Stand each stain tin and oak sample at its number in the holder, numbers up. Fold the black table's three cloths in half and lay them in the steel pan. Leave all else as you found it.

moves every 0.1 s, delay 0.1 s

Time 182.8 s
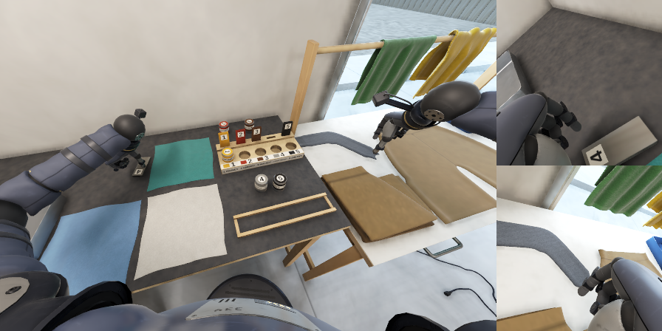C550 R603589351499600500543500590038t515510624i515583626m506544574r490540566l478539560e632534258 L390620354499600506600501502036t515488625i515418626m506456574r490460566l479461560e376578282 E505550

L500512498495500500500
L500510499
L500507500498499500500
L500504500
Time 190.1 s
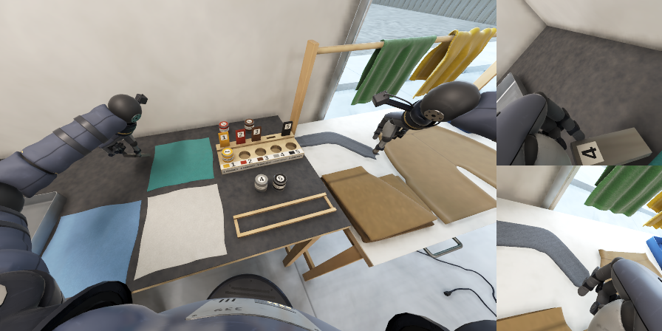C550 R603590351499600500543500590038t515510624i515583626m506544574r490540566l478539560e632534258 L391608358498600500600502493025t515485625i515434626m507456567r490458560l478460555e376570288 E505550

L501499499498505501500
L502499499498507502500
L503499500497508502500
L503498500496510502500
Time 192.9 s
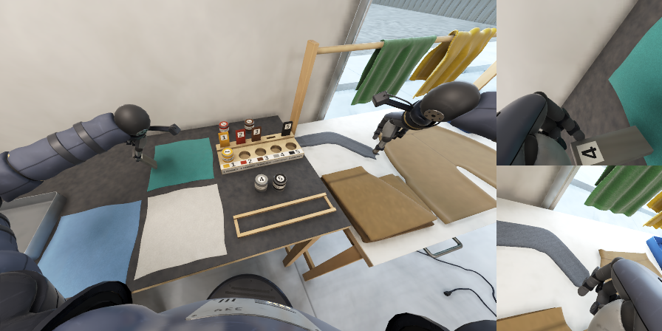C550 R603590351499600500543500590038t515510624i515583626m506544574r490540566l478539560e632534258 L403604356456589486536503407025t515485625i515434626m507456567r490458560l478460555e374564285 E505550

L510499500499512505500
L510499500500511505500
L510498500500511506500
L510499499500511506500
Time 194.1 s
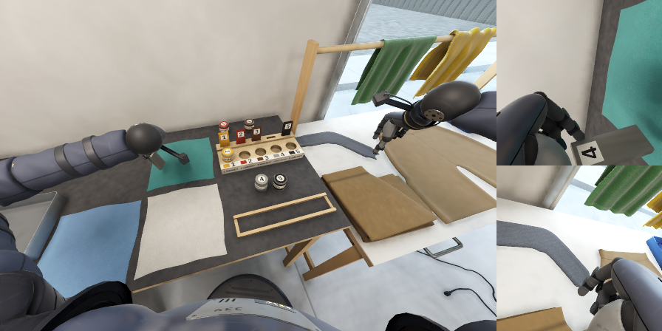C550 R603589351499600500543500590038t515510624i515583626m506544574r490540566l478539560e632534258 L415601357434574514484504401025t515485625i515434626m507456567r490459560l478460555e373564285 E505550

L509499499500512505500
L509499499500511505500
L508499499500510505500
L505499500500506503500
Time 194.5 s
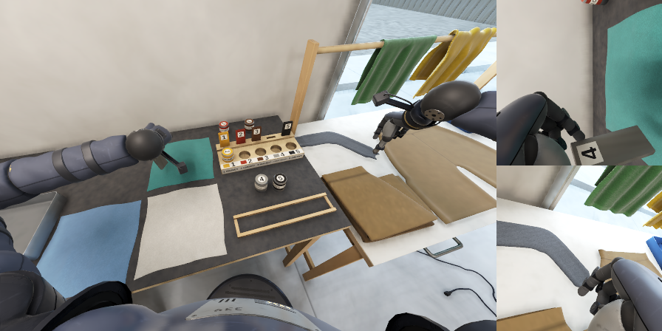C550 R603589351499600500543500590038t515510624i515583626m506544574r490540566l478539560e632534258 L419601357432569525467502406025t514485624i515434626m507456568r490459560l478460555e373563284 E505550

hold
hold
hold
L504499500500505502500
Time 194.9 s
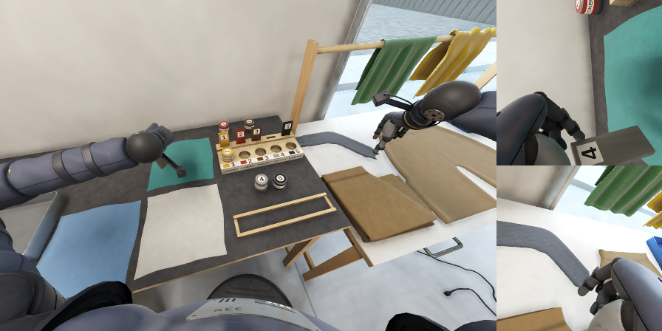C550 R603589351499600500543500590038t515510624i515583626m506544574r490540566l478539560e632534258 L420601358432568527464501407025t514485624i515434626m507456568r490459560l478460555e373563284 E505550

L508498500500510505500
L512497500500511505500
L514496502500511503500
L517494503500512501500
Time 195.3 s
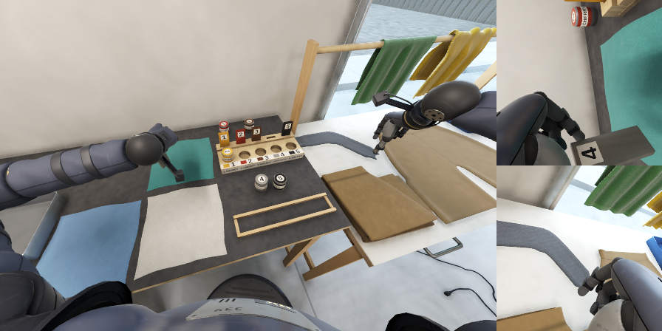C550 R603589351499600500543500590038t515510624i515583626m506544574r490540566l478539560e632534258 L424600358432564536452498413025t514485624i515434626m507456568r490459560l478460555e373563284 E505550

L519492504501513501500
L520492504501513501500
L520493504501512500500
L519493504500512500500
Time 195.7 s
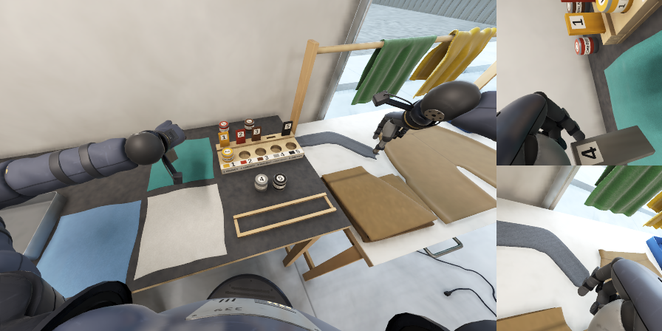C550 R603589351499600500543500590038t515510624i515583626m506544574r490540566l478539560e632534258 L432596360439562549436498423025t514485624i515434626m507456568r490459560l478460555e373563285 E505550

L519492504500513500500
L519492504501513500500t501494500
L519492504501512500500e502494504
L519492504501512501500
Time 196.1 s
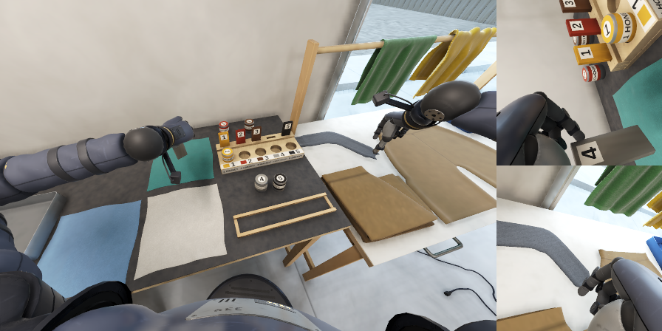C550 R603589351499600500543500590038t515510624i515583626m506544574r490540566l478539560e632534258 L441593363450562560422498437025t515485624i515434626m507456568r490459560l478460555e374561286 E505550

L519492505501513501500
L520493504500513500500
L520493504500512500500
L521493505501511500500
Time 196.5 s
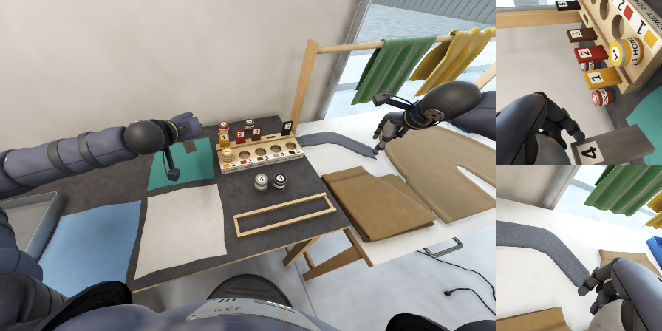C550 R603589351499600500543500590038t515510624i515583626m506544574r490540566l478539560e632534258 L450590365461561569412498453025t515485625i515434626m507456568r490459560l478460555e375560289 E505550

L522494506501510500500
L526496506500507500500
L529497507500505500500
L532498508500504500500
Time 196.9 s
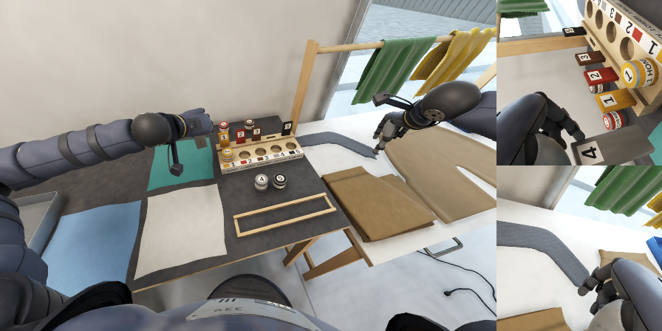C550 R603589351499600500543500590038t515510624i515583626m506544574r490540566l478539560e632534258 L462588368470560574407498464025t515485625i515434626m507456568r490459560l478460555e381561296 E505550

L532499508
L532500507500502500500
L532500507500503500500e523501521
L532499507e525499521
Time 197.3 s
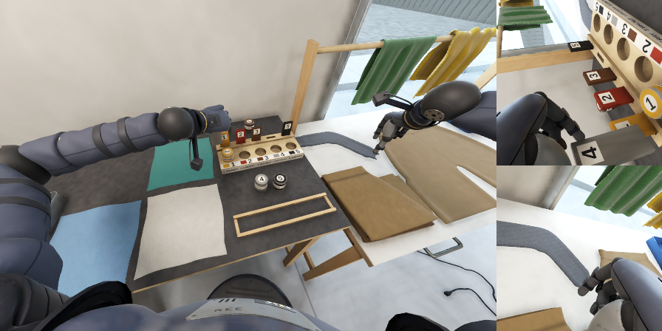C550 R603589351499600500543500590038t515510624i515583626m506544574r490540566l478539560e632534258 L476587371473560575405497468025t515485625i515434626m507456568r490459560l478460555e391562306 E505550

L532498507501502500500
L532499507501503500500
L533500508
L533499508500502500500
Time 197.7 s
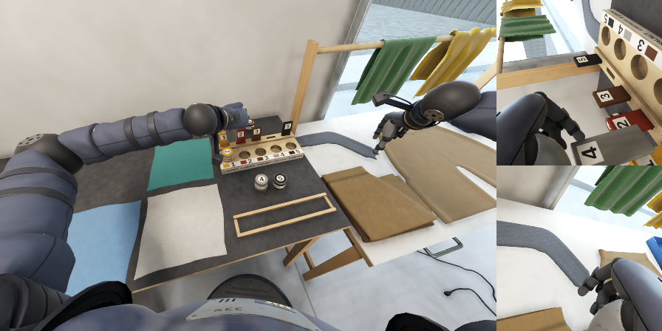C550 R603589351499600500543500590038t515510624i515583626m506544574r490540566l478539560e632534258 L490587374476560576404498471025t515485625i515434626m507456568r490459560l478460555e403563314 E505550

L532499507500503500500
L532499507500503499500
L532499507500502499500
L532499509500502500500e529497511
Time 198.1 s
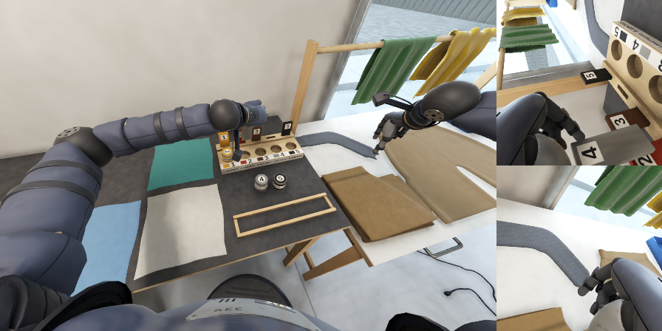C550 R603589351499600500543500590038t515510624i515583626m506544574r490540566l478539560e632534258 L505587378478560577403498475025t515485625i515434626m507456568r490459560l478460555e416563320 E505550

L531501511501502500500e527497509
L528503514501502500500
L525506517
L523508520
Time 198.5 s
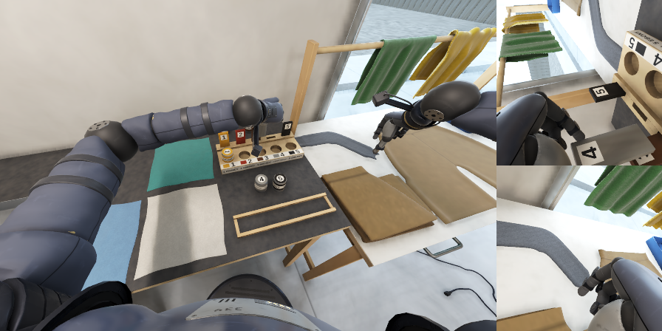C550 R603590351499600500543500590038t515510624i515583626m506544574r490540566l478539560e632534258 L518588383480560577403497477025t515485625i515434626m507456568r490459560l478460555e428563323 E505550

L522510521
L517512518
L511514514
L506514510
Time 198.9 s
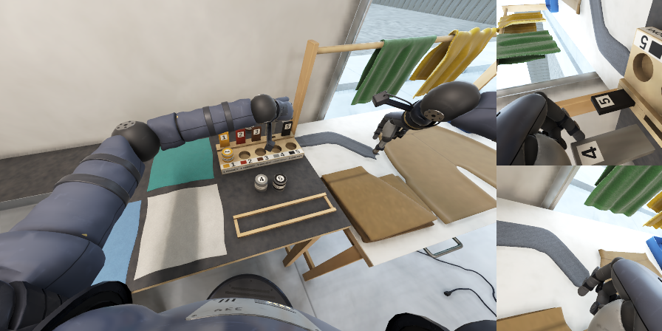C550 R603590351499600500543500590038t515510624i515583626m506544574r490540566l478539560e632534258 L526593392480560577403497477025t515485625i515434626m507456568r490459560l478460555e438565324 E505550

L503512506
L501507503
hold
L500500500
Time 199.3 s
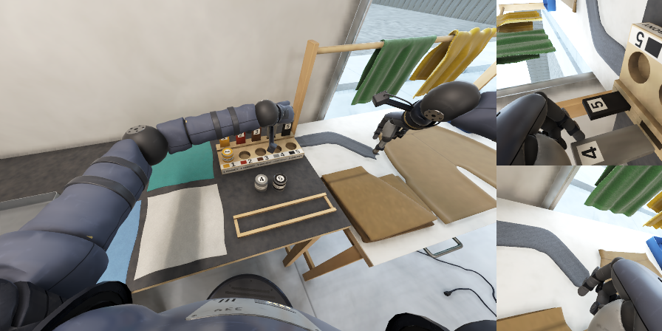C550 R603590351499600500543500590038t515510624i515583626m506544574r490540566l478539560e632534258 L528597394480560578403498477025t515485625i515434626m507456568r490459560l478460555e439567324 E505550

hold
hold
L499501500
L499502500
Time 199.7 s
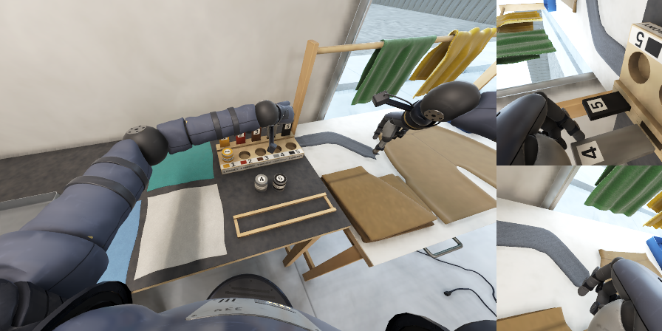C550 R603590351499600500543500590038t515510624i515583626m506544574r490540566l478539560e632534258 L528597394480560578403498477025t515485625i515434626m507456568r490459560l478460555e439567324 E505550

L500503500500500499500
L500503500
L499503500501500499500
L499502500
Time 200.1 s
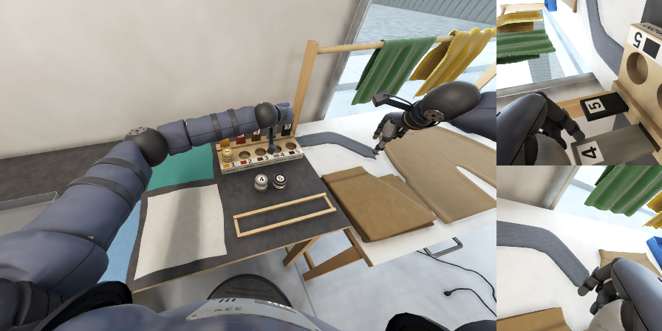C550 R603590351499600500543500590038t515510624i515583626m506544574r490540566l478539560e632534258 L528599394481560578403499477025t515485625i515434626m507456568r490459560l478460555e439568324 E505550

hold
L500500500
hold
hold
L500500500
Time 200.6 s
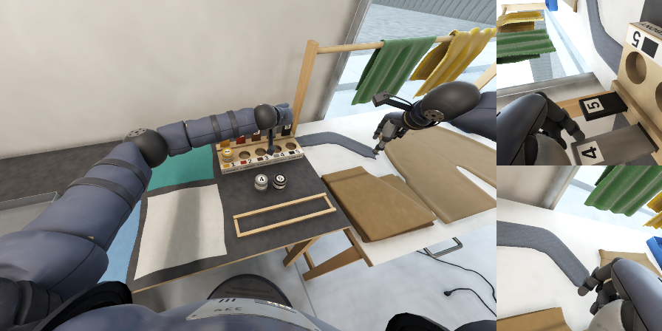C550 R603590351499600500543500590038t515510624i515583626m506544574r490540566l478539560e632534258 L528599395481559578403499477025t515485625i515434626m507456568r490459560l478460555e439569324 E505550

L500501500
L500503500
L500504500
L500504500
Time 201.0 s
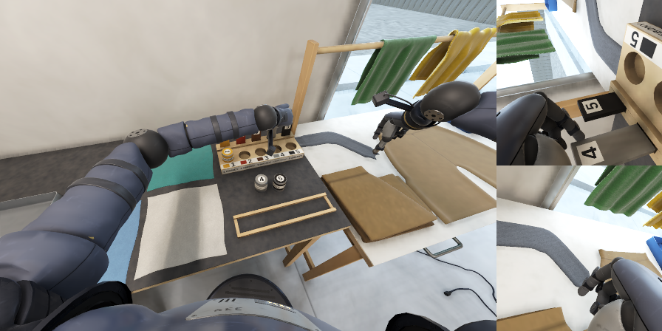C550 R603590351499600500543500590038t515510624i515583626m506544574r490540566l478539560e632534258 L528600395481559578403499477025t515485625i515434626m507456568r490459560l478460555e439569323 E505550

L500504500
L500504500
L500504500
L500504499
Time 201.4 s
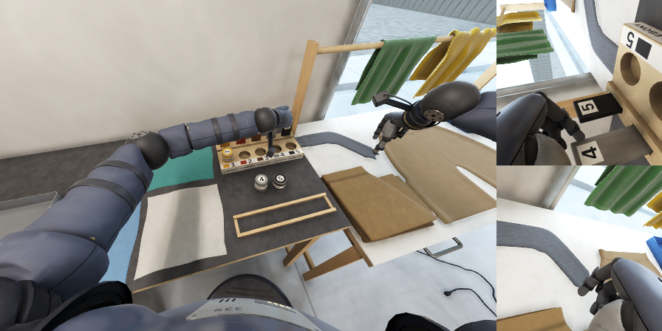C550 R603590351499600500543500590038t515510624i515583626m506544574r490540566l478539560e632534258 L528602395481559578403499477025t515485625i515434626m507456568r490459560l478460555e439571323 E505550

L500504499
L500504500
L499504500
L500504500
